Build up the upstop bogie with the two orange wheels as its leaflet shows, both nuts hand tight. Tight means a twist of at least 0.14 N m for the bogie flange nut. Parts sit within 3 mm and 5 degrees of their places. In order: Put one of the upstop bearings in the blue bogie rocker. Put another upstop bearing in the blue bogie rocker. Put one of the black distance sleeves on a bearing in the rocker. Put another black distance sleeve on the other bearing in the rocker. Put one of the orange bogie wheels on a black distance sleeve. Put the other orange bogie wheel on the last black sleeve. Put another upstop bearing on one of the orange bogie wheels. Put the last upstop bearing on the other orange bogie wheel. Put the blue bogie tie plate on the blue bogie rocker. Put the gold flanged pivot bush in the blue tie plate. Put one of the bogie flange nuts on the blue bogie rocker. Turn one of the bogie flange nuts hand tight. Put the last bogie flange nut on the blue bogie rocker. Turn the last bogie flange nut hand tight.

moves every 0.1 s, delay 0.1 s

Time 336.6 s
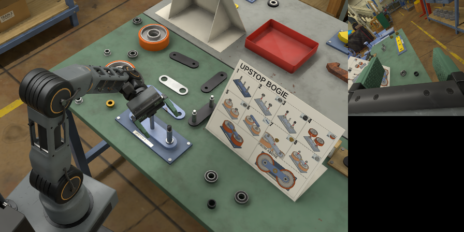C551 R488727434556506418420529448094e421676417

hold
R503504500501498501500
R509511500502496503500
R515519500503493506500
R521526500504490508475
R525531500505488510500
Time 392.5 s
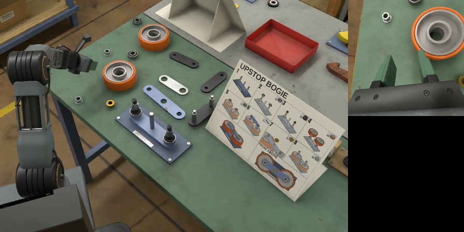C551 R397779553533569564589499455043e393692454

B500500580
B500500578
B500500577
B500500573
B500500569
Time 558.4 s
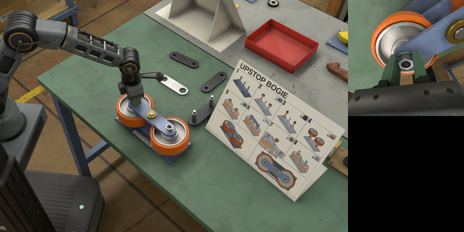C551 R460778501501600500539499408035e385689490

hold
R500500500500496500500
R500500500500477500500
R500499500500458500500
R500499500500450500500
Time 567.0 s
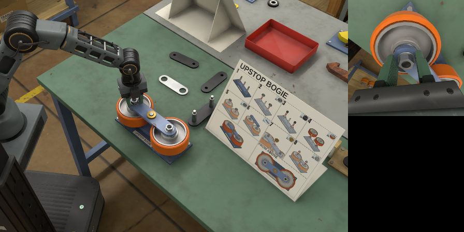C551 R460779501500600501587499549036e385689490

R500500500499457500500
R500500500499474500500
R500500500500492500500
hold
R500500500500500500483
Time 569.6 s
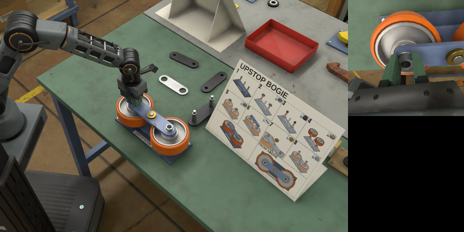C551 R460779501500600500579500439025e385689490

R500500500500501500518
hold
hold
hold
hold
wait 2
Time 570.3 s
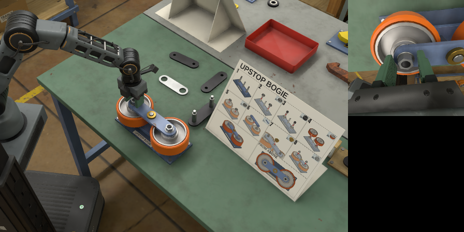C551 R460779501500600500578500438042e385689490

hold
R500490500
R500480500501500499500
R497471500503501497500
R493468500505503496500
R490470500508504493500
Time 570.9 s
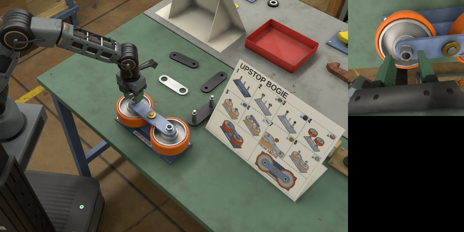C551 R459767501504600504577499436042e378685489

R486474500511506491500
R485478499512507490500
R485481500512506489500
R485482500512506488500
R484481499511507488500
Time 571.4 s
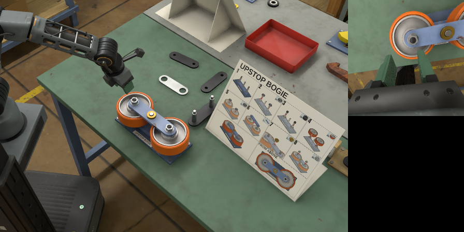C551 R451755501526593525569500428042e359677485

R484480498511507488500
R485481499511506488500
R486482499510506488500
R487484499509505489500
R490488499506504491500
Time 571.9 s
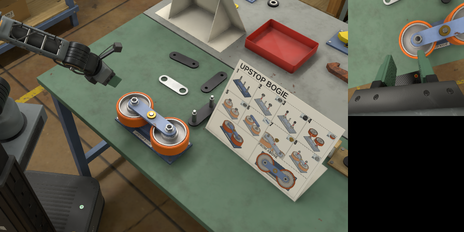C551 R443745500548580537561500421042e339674484

R494492500504503495500
R498496500502501498500
hold
R500500500500500500500
hold
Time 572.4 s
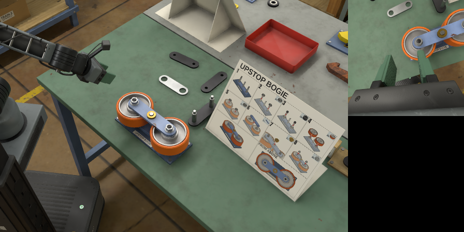C551 R441742500555574539558500419042e334675485

hold
hold
hold
hold
hold
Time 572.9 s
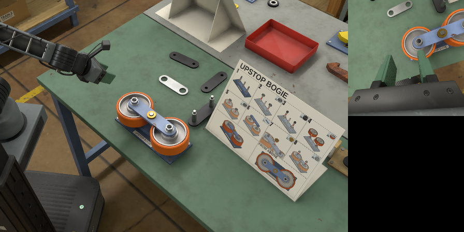C551 R441742500555574539558500419042e334675485

hold
hold
hold
hold
hold
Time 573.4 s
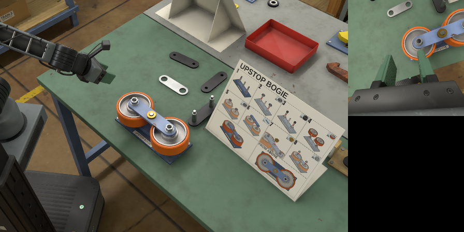C551 R441742500555574539558500419042e334675485

done
